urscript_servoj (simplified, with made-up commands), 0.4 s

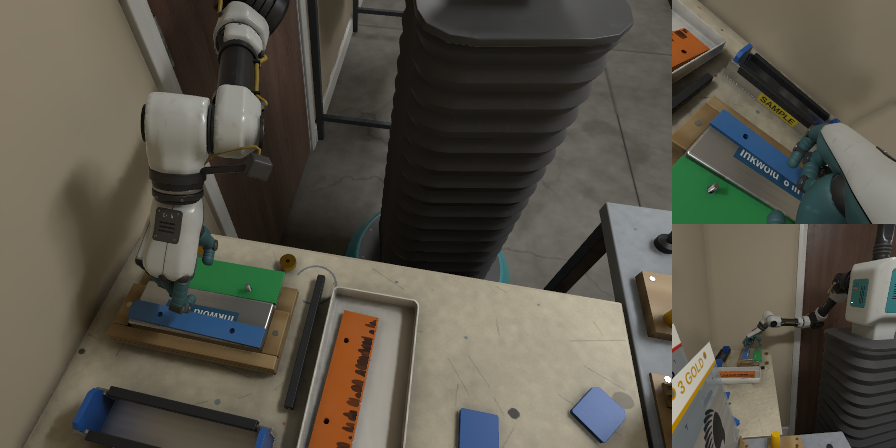R joints -3 46 101 33 -60 21, 440 -469 75, -1 -1 -100, 98 -18 -1, 29, tips 16 17 108, 16 78 110, 6 43 74, -10 40 66, -22 39 59. Torso joints 446. Base. Camera 707 -260 610, -57 -3 -82, -3 100 -2
servoj([-0.0578, 0.8028, 1.7633, 0.5698, -1.0509, 0.3672])
rq_move(178)
set_thumb([0.016, 0.017, 0.108])
set_index([0.016, 0.078, 0.110])
set_middle([0.006, 0.043, 0.074])
set_ring([-0.010, 0.040, 0.066])
set_little([-0.022, 0.039, 0.059])
set_torso([0.446])
set_base([0.000, 0.000, 0.0000])

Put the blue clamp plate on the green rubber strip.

servoj([0.1001, 0.7060, 1.6282, 0.5498, -1.0902, 0.2564])
rq_move(187)
set_thumb([0.016, 0.019, 0.107])
set_index([0.016, 0.075, 0.108])
set_middle([0.006, 0.043, 0.075])
set_little([-0.022, 0.040, 0.059])
set_base([0.000, 0.000, -0.0004])
